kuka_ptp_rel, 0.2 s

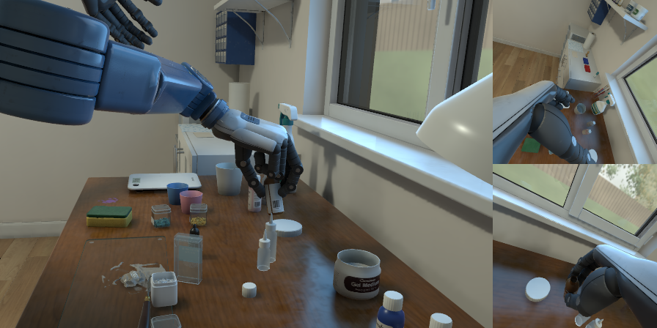R joints 77 10 -91 80 27 -77 100, 890 104 133, 26 11 -96, 93 -30 22, 26, tips 21 43 177, 34 91 178, 8 88 178, -14 60 79, -31 59 72. L joints 130 62 -107 136 -108 101 8, 644 330 485, 79 -20 -58, 8 -91 41, 136, tips 21 15 175, 30 -148 177, 6 -149 178, -18 -150 173, -40 -147 146. Torso joints 348. Camera 633 -786 397, 21 95 -23, 98 -21 4

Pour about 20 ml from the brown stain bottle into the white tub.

R: PTP_REL {A1 1.96, A2 3.01, A3 -2.28, A4 -0.03, A5 0.72, A6 4.27, A7 -7.55}
R: GRIP(11.0)
L: PTP_REL {A1 -0.04, A2 0.08, A3 -0.04, A4 0.06, A5 -0.08, A6 -0.04, A7 0.02}
